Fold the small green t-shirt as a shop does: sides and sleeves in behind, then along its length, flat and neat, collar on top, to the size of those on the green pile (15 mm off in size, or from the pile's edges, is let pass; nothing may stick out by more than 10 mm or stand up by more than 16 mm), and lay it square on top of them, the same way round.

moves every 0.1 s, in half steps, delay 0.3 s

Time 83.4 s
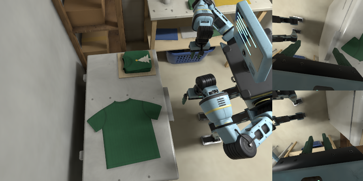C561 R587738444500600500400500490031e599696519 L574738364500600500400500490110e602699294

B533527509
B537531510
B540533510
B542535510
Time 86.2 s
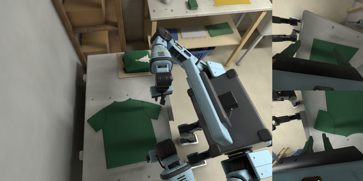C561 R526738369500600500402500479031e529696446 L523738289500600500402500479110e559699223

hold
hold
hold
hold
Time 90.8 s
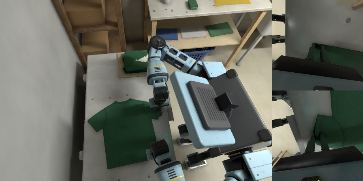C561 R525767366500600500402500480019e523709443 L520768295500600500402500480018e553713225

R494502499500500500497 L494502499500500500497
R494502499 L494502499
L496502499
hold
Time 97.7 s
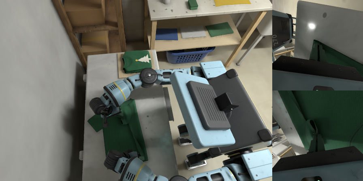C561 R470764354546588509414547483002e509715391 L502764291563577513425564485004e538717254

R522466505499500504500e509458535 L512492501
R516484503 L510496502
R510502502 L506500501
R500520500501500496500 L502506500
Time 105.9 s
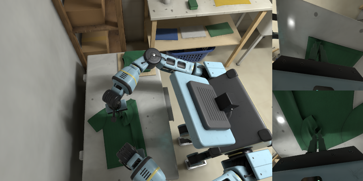C561 R471756355508600502402508480001e513700413 L497757290519598503404519480001e546703241

R512530503499500506500 L510526502499500516500
R498526500 L500522500498500508500
R488518497 L492518498
R480512496500500500500 L484510497
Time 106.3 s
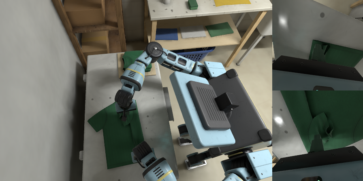C561 R479762357501600500402501480000e516700424 L503762291502600501402503480000e551700233

R477506495 L480504496
R474502496 L480502496e496498507
R474500496 L480502496
R474500496 L480500498
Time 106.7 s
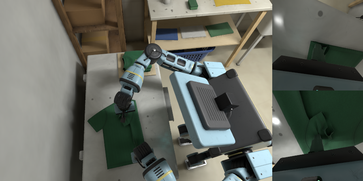C561 R476766356500600500402500480000e515702423 L501765291500600500402500480000e551702232

R472502496 L480502498
R472502496 L480502496500500502500
R474500496 L480502496
R474500498 L480500496
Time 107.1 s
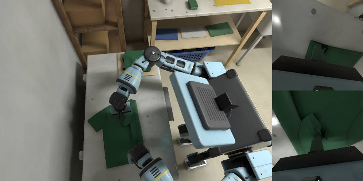C561 R470766355501600500402501480000e514703419 L497766290501600500402501480000e549702234

R474502496e496502481 L482500496
R476502497e499496484 L484500497
R478500497e499498485 L484502497
R478500497e497506485 L484500499
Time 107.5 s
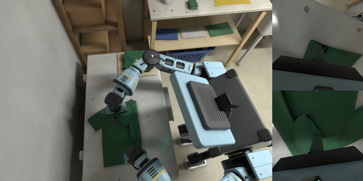C561 R464766355501600500402501480000e513705415 L492766289500600500402500480000e548704236

R480500498 L486500499
R480498496 L486498497
R483494494 L486494497
R484488497 L488488497
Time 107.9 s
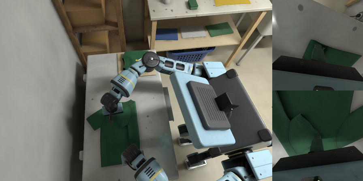C561 R460766354501600500402501480000e512705411 L489766289500600500402500480000e547704238

R484480497 L488480497
R482470496 L488470497e500484510
R484466497 L488466497e499480512
R490476498 L492476498
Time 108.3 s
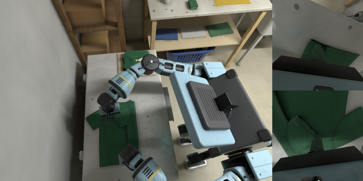C561 R455763353501600500402501480000e511705406 L486763288500600500402500480000e546704240

hold
hold
R496498499500502502500 L493506496500512500500
R494496499 L487512495500522500500
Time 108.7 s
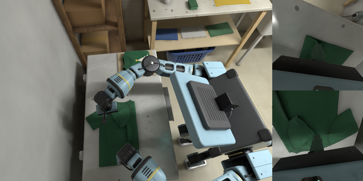C561 R453758353500600500402501480000e511704404 L484758288500600500402500480000e546701241

R492496498500504500500 L489520496500516500500
R492496498 L494524499
R492496498500504500500 L496526499
R494496499500504500500 L498524500
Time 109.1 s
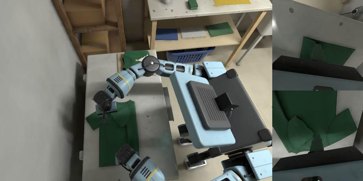C561 R452758352500600500402500481000e511704403 L483760287500600500401500490000e545703242

R494496499500504500500 L498516500
R494496499 L500512500
R494496499500502500500
R494496499500504500500 L500500500
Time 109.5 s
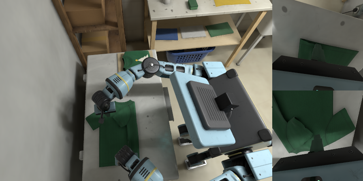C561 R451757352500600500401500484000e511704401 L482765287500600500400500491000e544706242

R492496498500504500500 L500490500
R492496500500504500514 L500480500500500500514
R494496499500504500500 L494466499
R494496499500504500522 L486456499500500500521e499480516
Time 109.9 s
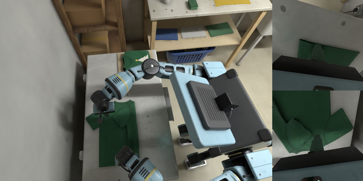C561 R449756352500600500401500487000e511704399 L482766287500600500400500490000e544707242

R494496499 L474456498e494478529
R494496501500502500500 L465466499
L476482499
hold
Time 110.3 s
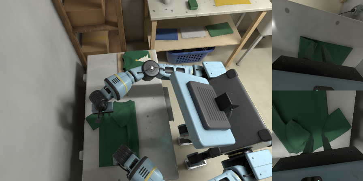C561 R448755352500600500401500489028e511705396 L479757286500600500400500490028e544703245

R500500498 L500500500
hold
hold
hold
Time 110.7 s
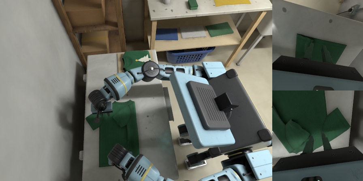C561 R447755352500600500400500490028e511705395 L476755286500600500400500490028e543703249

hold
B501500500
B503500500
B506500501
B507500501
B508500501
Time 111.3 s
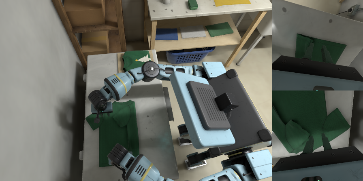C561 R447755351500600500400500490028e511705395 L475755286500600500400500490028e543703248

B509500500
B510500501
B510500501
B510500501
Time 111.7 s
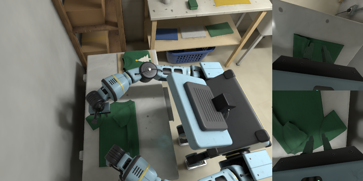C561 R444755350500600500401500490028e508705394 L472755285500600500400500490028e540703248

B509501501
B507501501
B506500500
B505500500
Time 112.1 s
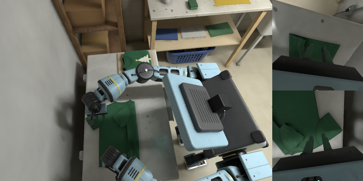C561 R439755349500600500401500490028e503705393 L468755284500600500401500490028e536703246

hold
B501500500
hold
hold
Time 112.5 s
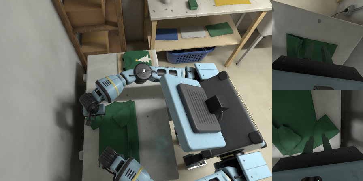C561 R437755348500600500401500489028e500705392 L466755283500600500401500490028e533703246

hold
hold
hold
hold
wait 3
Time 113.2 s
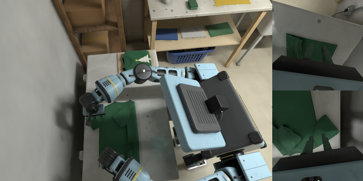C561 R437755348500600500401500489028e500705392 L466755283500600500401500490028e533703245

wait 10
R527500506 L513500513
R556500515 L529500527
R573498522 L539500535
R581500522 L543502538
R585502521500502500500 L543506538
R589504522 L545506539e507486495
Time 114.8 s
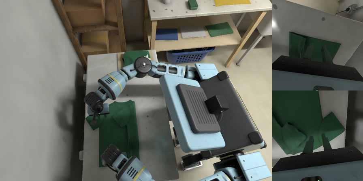C561 R447755351500600500401500489028e502701405 L471755288500600500401500490028e534701244

R589506522e525482563 L546506535500502498500
R584506521 L542510532
R574510517 L537518527
R566520517 L532526521500500500500
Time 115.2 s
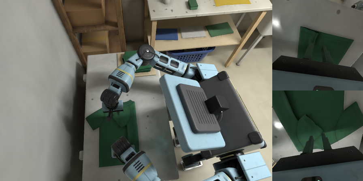C561 R464756355499600500401499490028e505699418 L479756295500600500401500490028e535700242

R554530514 L525530516
R541538509 L520532511
R523536505 L511530507
R508526502 L502522500
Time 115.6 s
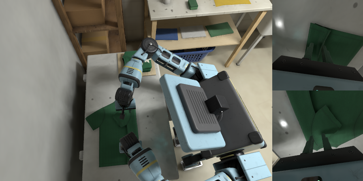C561 R479759358499600500400499490028e510697429 L487760301500600500400500491028e536699242

R500518500 L500516500
R500514500 L500512500
hold
hold
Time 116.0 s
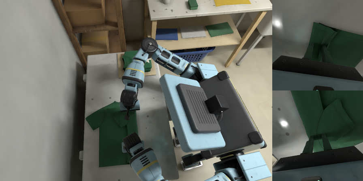C561 R484766359500600500400500490028e510700432 L489766302500600500400500491028e535702241

R502504500 L504504501
R508504502 L508504500e502494498
R514504501 L514504501e505490497
R518504502e503492503 L518504502e505496495
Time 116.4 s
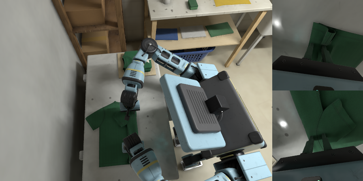C561 R484767359500600500400500490028e510701432 L489767302500600500400500491028e535703241

R520504502 L520504500
R522504503 L522504501
R524504503 L524504501
R526504504 L526504502
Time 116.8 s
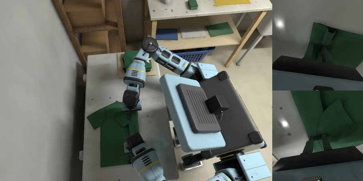C561 R487767360499600500400499490028e510700432 L492767302499600500400499490028e536701240

R526504504 L526504502
R524504503 L524504503
R520504502 L520502502
R518504502 L518504502
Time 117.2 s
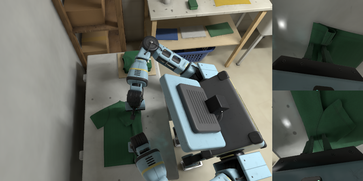C561 R492767360499600500400499490028e511699434 L497767303499600500400499490028e537701238

R516504502 L516504502
R512504503 L512502501
L506504499
R502502500 L502502498
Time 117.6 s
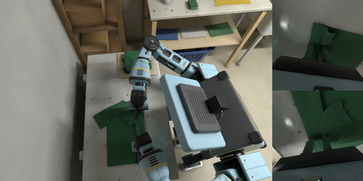C561 R496767360499600500400499490028e512699435 L501767303499600500400499491028e538700237

R502492500 L502492500e504488501
R500480500 L500480500
R492464498e500498498 L493464496
R487454495e498500498 L486454491
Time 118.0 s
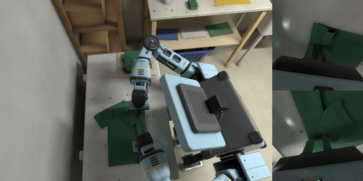C561 R497767361500600500400500490028e512699436 L503767303500600500400500491028e538700236

R491470496 L489468493
hold
hold
hold
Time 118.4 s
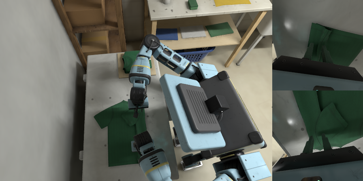C561 R496759360500600500400500490028e513698436 L501759302500600500400500491028e539696236

hold
hold
R498500500
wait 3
R482496498500500500503 L489496495
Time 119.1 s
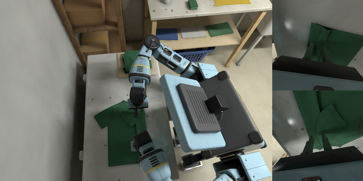C561 R495758360500600500400500490028e513698435 L501758302500600500400500491028e540696236

R466492497 L478494489
R456492494 L470494487
R450492493 L466492486
R444490492 L462492485
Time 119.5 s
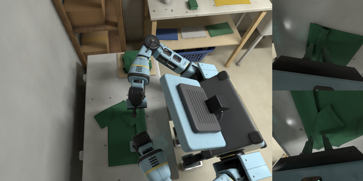C561 R493758360500600500400500490031e512698435 L499758301500600500400500491028e539696236

R443490491 L461494483
R437494490e487498468 L457496482
R432496491e487498466 L455496482e493502513
R430496491e484504464 L453498481e492502517
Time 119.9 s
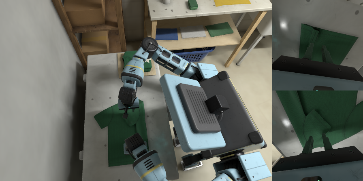C561 R481756358500600500400500490031e510699431 L491756298500600500400500491028e538697237

R428500490e482508459 L449498480
R425502489e480512452 L448504478
R421504488e481512447 L446508478
R421508487 L448510478
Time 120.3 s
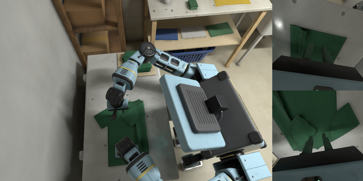C561 R466755356500600500400500490031e507699424 L481755294500600500400500491028e537698240

R425510487 L451510479
R433512489 L455510482
R441514489 L462512485
R453516492 L472516490
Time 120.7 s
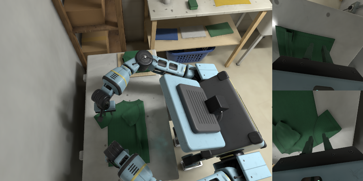C561 R449756353500600500400500490031e502702411 L470757289500600500400500491028e533702245

R463518492 L477518491
R475524494 L483522494
R482532496 L489526495
R490522498 L494516499
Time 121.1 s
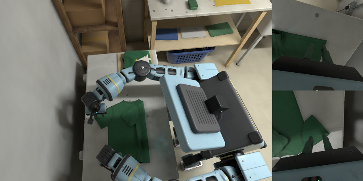C561 R437759351500600500400500490031e500707398 L462760286500600500400500491028e530706250

hold
R500498500 L500500500
hold
hold
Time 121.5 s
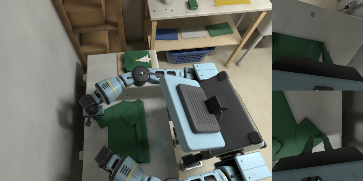C561 R434764350500600500400500490031e499712392 L460764285500600500400500491028e529709252

R496504501 L498504500
R495508503 L496508499
R495510503 L496510499
R495510503 L498510500
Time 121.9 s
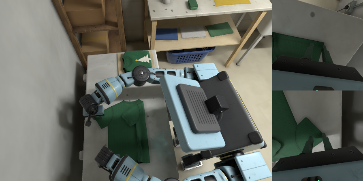C561 R434764351500600500400500490031e499711392 L460764285500600500400500491028e529709252

R498510502 L498510500
R500510500 L500508500
R502508500 L500506500e500496502
R502506500 L500506500
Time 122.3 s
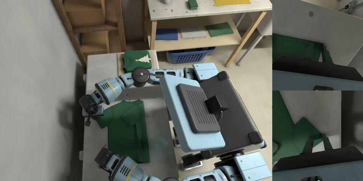C561 R433766351500600500400500490031e499713392 L459766285500600500400500491028e529711252

R500504500
hold
hold
hold
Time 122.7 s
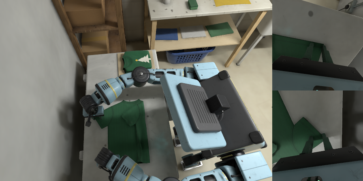C561 R433767351500600500400500490031e499713392 L459767285500600500400500491028e529710252

R502504500500500500496 L502504500500500500496
R504504501500500500490 L504504501500500500492
R504502501
R504504501500502498497 L502504500500500500497
R504504501 L504504499
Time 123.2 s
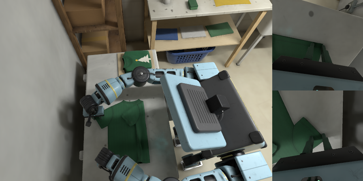C561 R433767351499600500400499490022e499713392 L460767285500600500400500491020e529711252

R504504501500500500496 L504504499500500500496
R504504501 L504504501
R504504501500500500496 L504504501500500500497
R506504501
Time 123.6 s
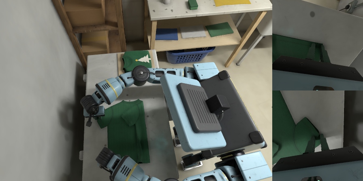C561 R434767351500600500400500491014e499712394 L460767285500600500400500491014e529710251

R506504501500500498497 L504504499500500500497
R506504501
L502504498
R502504500500500500503
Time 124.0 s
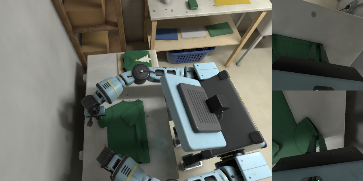C561 R435767351499600500400499491006e499712395 L461767285500600500400500491007e529710250

hold
hold
R500504500500500498495 L502504500500500498495
R502504500
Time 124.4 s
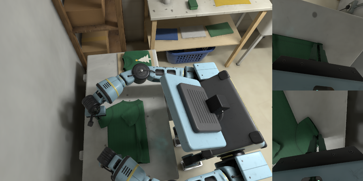C561 R436767351499600500400499490008e499712397 L462767285499600500400499491006e530710249

hold
hold
hold
hold
